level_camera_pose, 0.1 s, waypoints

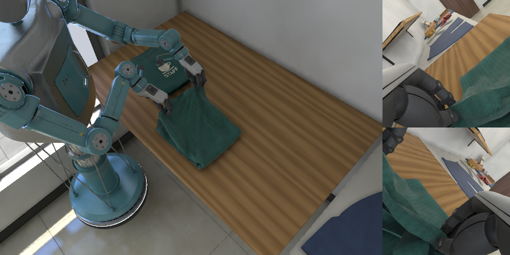R -161 935 779, 15 99 -7, 88 -16 -45, 1, tips 16 44 123, 19 60 125, 4 61 124. L -26 936 914, 16 98 -12, -78 20 59, 0, tips 16 -44 122, 23 -57 126, 4 -53 124. Base. Camera 1888, -4 80 59, 100 6 0
R460734445515599493588484455001t500500500i500500500m500500500 L494734478516598488422520559000t500500500i500500500m500500500 B500500500

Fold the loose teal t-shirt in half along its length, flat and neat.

R463726441519598490587478455000t504524487i501481492m500495497 L497726475517598487422521559000t503475487i496522490m500507496
